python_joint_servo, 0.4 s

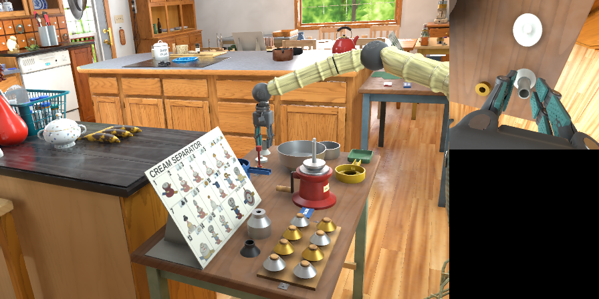R joints 106 38 51 64 -64 -71 -76, 934 -423 51, -1 0 -100, 100 4 -1, 38. Torso joints 527. Base. Camera 206 1205 668, 47 -82 -34, -88 -48 -7
arm.servo_j([1.848, 0.667, 0.885, 1.108, -1.121, -1.236, -1.324])
arm.gripper.move(0.038)
torso.move(0.527)
base.move(0.000, 0.000, 0.000)

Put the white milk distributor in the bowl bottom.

arm.servo_j([1.838, 0.665, 0.880, 1.107, -1.120, -1.221, -1.324])
